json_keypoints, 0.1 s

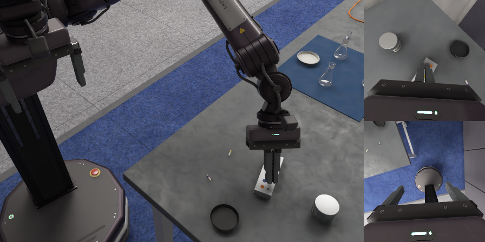R 373 51 294, 0 0 -100, 0 -100 0, 110. L 641 404 43, 48 -31 -82, -54 -84 0, 3. Camera 896 -31 715, -56 40 -72, 58 81 0
{"right": {"points": [372.8, 51.7, 413.8, 372.6, 116.5, 293.7, 372.6, -13.5, 294.0]}, "left": {"points": [583.3, 441.0, 141.2, 635.1, 394.5, 42.8, 647.4, 413.5, 42.9]}}

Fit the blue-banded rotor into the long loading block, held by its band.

{"right": {"points": [372.6, 51.5, 413.9, 372.5, 116.4, 293.8, 372.5, -13.6, 293.9]}, "left": {"points": [582.5, 440.8, 138.3, 635.1, 395.5, 39.9, 646.0, 412.3, 40.0]}}
